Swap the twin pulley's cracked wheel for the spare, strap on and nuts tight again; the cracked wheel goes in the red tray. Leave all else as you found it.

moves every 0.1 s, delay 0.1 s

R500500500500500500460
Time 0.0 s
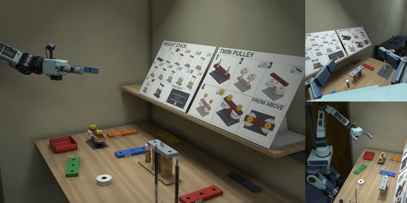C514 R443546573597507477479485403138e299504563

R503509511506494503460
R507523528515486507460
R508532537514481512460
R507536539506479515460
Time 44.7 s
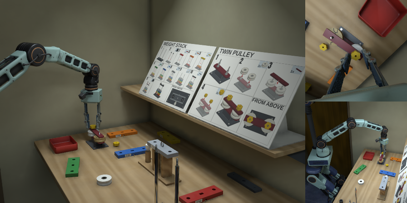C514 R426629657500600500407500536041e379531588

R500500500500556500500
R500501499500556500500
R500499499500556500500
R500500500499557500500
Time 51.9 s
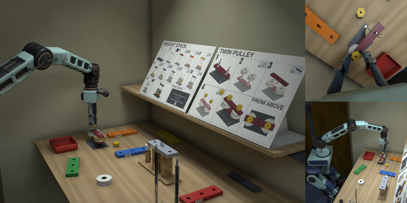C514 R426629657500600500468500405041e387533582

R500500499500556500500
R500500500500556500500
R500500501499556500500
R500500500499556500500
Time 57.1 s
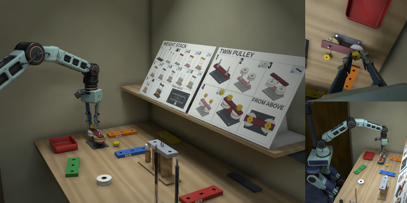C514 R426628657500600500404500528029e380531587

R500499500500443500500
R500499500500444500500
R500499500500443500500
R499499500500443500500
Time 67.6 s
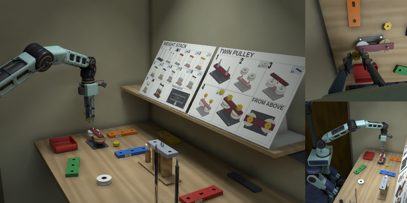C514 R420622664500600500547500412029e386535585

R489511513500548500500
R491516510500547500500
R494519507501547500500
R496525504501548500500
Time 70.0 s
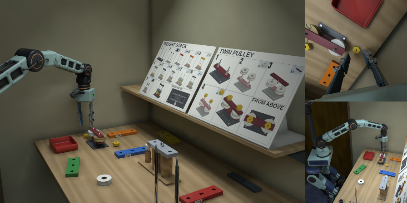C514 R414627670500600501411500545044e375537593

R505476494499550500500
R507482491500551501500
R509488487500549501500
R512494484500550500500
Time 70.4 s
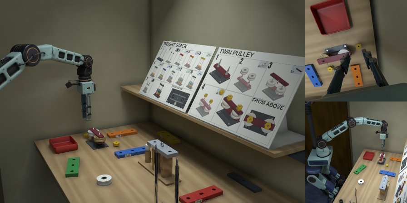C514 R417619667500600500458499591044e373533593

R514501481499550500500
R516507479499550500500
R518513477500550500500
R519516474500550500500
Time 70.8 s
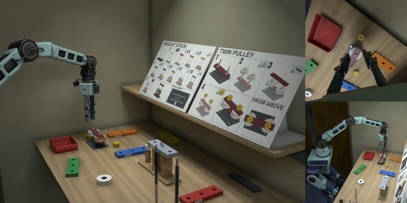C514 R424621657500600500541500591044e372528590

R520517473500551500500
R518517475500547500500
R511518485500529500500
R504517495500510500500
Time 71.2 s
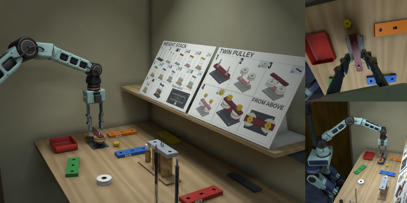C514 R431628647500600500586500551044e372528589

R500511500
hold
hold
hold
R500500500500499500470
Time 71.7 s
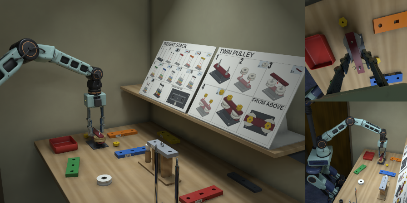C514 R431631647500600500588500548044e373529590

hold
hold
hold
hold
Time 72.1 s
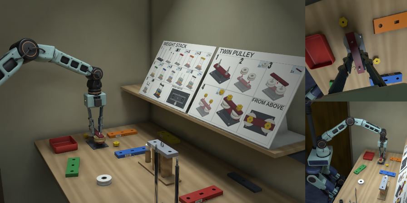C514 R431631647500600500587500548026e373529590

hold
R500499500
R500494500
R500488500
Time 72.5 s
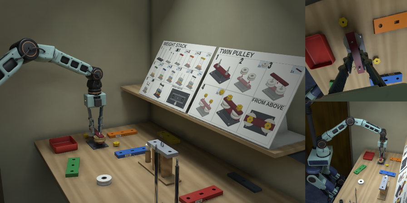C514 R431631647500600500587500548025e372529590

R500482500
R500480500499500500500
R500487500
R500495500
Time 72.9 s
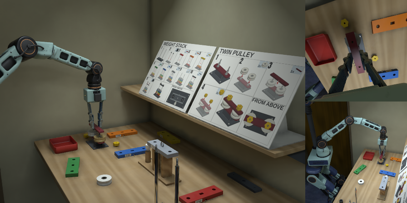C514 R431624647500600500587500549025e372527589

hold
hold
R501492485501497499500
R502486470501494499500
R501490459500494500500
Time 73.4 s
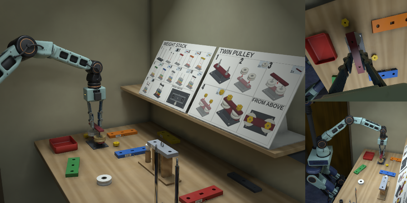C514 R432622643501600500586499551025e370521584

R501502456499494501500
R502511455499494500500
R502515456499493500500
R501524463499493500500
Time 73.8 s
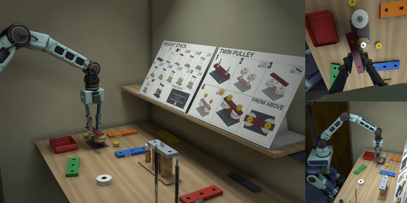C514 R433623626501600501581499558025e370513578

R500534472499493500500
R500541483500493500500
R500542492500494500500
R500531496
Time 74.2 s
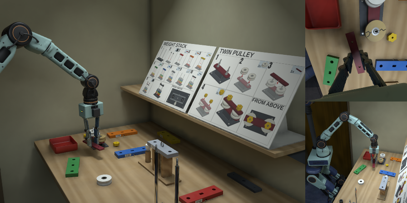C514 R433639613500600500574500568025e375516576

R500517499500499500500
R500506500
hold
hold
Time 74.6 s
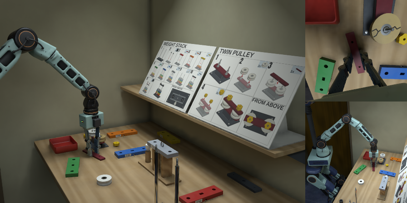C514 R433646613500600500572500569025e377518578

R500500500
hold
hold
hold
R500499500
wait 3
R500500500500500500540
R500500500500500500540
R500500500500500500540
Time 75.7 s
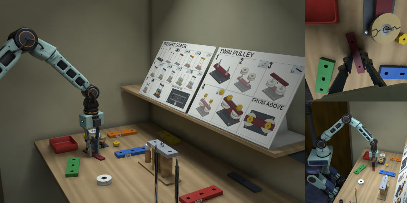C514 R433646613500600500572500569030e377518578

R500500500500500500538
hold
hold
hold
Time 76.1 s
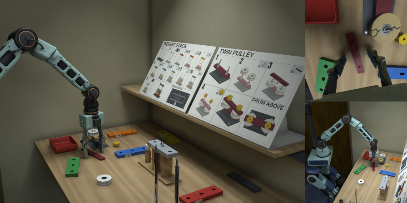C514 R433646613500600500572500569074e377518578

hold
R500499500
R500493500
R500486500500504500500
R500484501501522501500
R500485502503540502500
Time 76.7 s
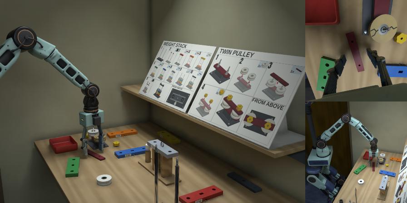C514 R433643613500600500574500567074e376516577

R500485504505547502500
R500485505507548502500
R500486508510548500500
R502487510513546498500
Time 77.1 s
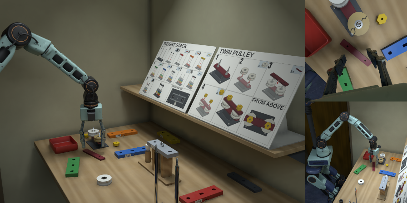C514 R433636614500600508600500507074e371513576

R502488513515545495500
R503489516515542492500
R502490519515536489500
R503491522515529487500
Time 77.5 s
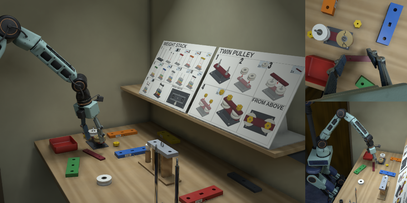C514 R434630621522594526577499436074e358505574

R504492523514521485500
R503495521512513484500
R502498514508504487500
R503497510506497491500
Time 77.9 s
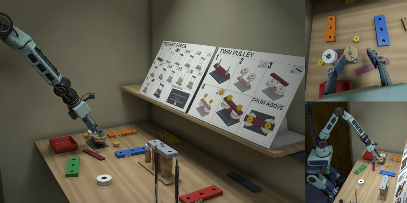C514 R435628630547582533557500418074e358503571

R502497511506494492500
R501498510507494492500
R500503508507490492500
R501509506509484491500
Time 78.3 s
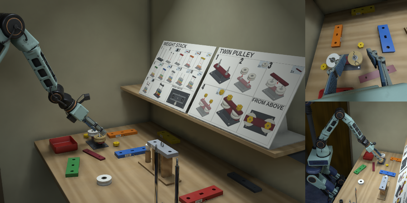C514 R436627634556570544563499422074e375505561

R500513505509484492500e550522478
R499517503e539522486
R499517501502497499500e526518494
R500510501e512510498
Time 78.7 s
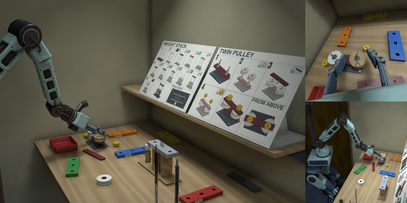C514 R436632635553561559574499433074e389511556

Re503503499
hold
hold
R500501499499500500472
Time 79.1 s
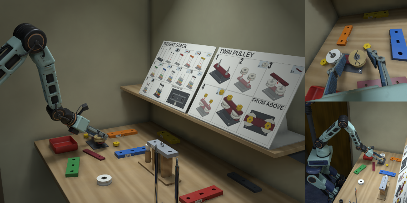C514 R436635636553560560575500434074e392514555

hold
hold
hold
hold
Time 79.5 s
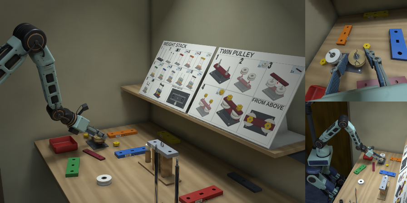C514 R436635636553560559575499434056e392514555

hold
R500495500
R500485500500500501500e497491488
R501474500e492484482
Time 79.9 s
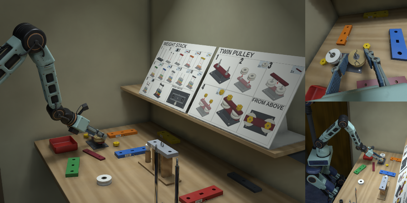C514 R436634636553561559575499434056e391513555

R501466500
R494467500
R480478500500502500500
R467492500500503499500
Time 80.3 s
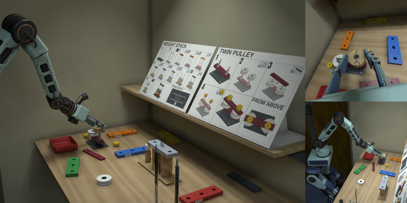C514 R435622636552561559575500434056e384505548

R461505500500503499500
R459512499500502500500
R457516499500502500500
R456516500500502500500
